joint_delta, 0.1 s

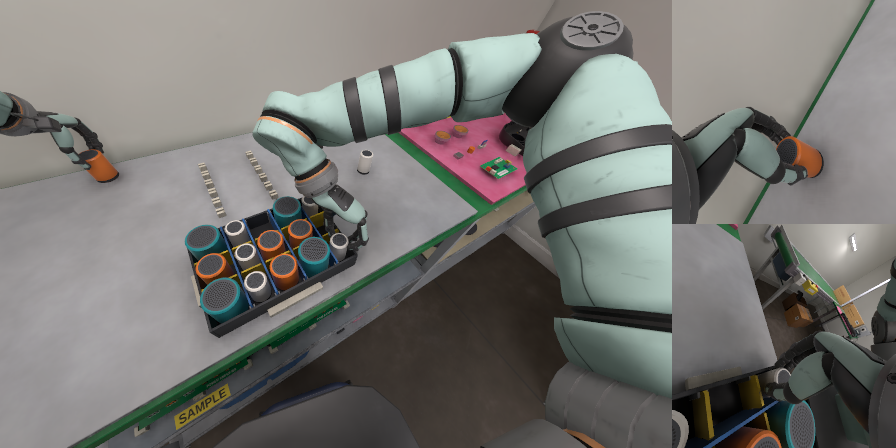R joints 123 47 -101 103 -97 127 -24, 428 -127 73, -7 6 -100, -65 -76 0, 24, tips 13 20 105, 18 54 105, 3 59 106. L joints 96 59 -72 50 105 -63 25, 758 345 71, 0 0 -100, -100 9 0, 40, tips 13 -11 105, 18 -63 106, 3 -64 105. Torso joints 136. Base. Head -17 38. Camera 219 -25 413, 56 -23 -80, -28 -96 8

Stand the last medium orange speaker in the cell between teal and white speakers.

R500500500500500499500501t500500500i500501500m500501500 L500500500500500500500482t501486498i500509498m500506499 B500500500
